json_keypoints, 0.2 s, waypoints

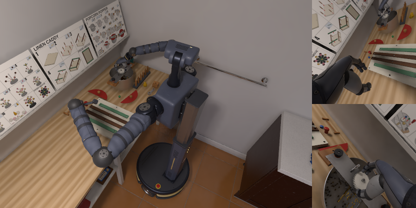R 662 -163 1003, 2 1 -100, 86 51 2, 52, tips 14 13 125, 24 80 126, 6 80 126, -10 43 56, -22 42 51. L 430 401 1123, 0 0 -100, -87 50 0, 41, tips 16 -19 124, 24 -75 125, 6 -75 125, -10 -41 66, -21 -39 60. Base. Camera -334 761 2090, 36 -56 -75, -79 -60 7
{"right": {"points": [658.9, -164.2, 1122.8, 630.6, -181.7, 1002.0, 692.9, -145.0, 1003.7], "thumb": [14.5, 12.8, 124.6], "index": [24.0, 79.5, 125.5], "middle": [6.0, 80.4, 125.7], "ring": [-9.8, 43.0, 55.7], "little": [-22.0, 41.7, 50.9]}, "left": {"points": [430.3, 400.7, 1243.4, 404.2, 415.8, 1123.3, 456.6, 385.4, 1123.4], "thumb": [15.6, -19.0, 124.3], "index": [23.5, -74.6, 125.5], "middle": [6.1, -74.6, 124.8], "ring": [-9.7, -40.6, 65.6], "little": [-21.4, -39.3, 59.7]}, "base": [0.0, 0.0, 0.000]}

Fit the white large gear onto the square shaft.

{"right": {"points": [658.9, -164.2, 1122.8, 630.0, -182.1, 1001.9, 693.6, -144.6, 1003.7], "thumb": [14.4, 11.1, 124.6], "index": [23.9, 81.1, 125.5], "middle": [6.0, 82.0, 125.7], "ring": [-9.9, 43.3, 55.6], "little": [-21.7, 41.7, 50.9]}, "left": {"points": [430.1, 400.7, 1243.6, 403.9, 415.8, 1123.6, 456.4, 385.3, 1123.7], "thumb": [15.8, -19.1, 124.3], "index": [22.8, -75.2, 124.8], "ring": [-9.8, -40.2, 65.0], "little": [-20.8, -39.4, 59.2]}}
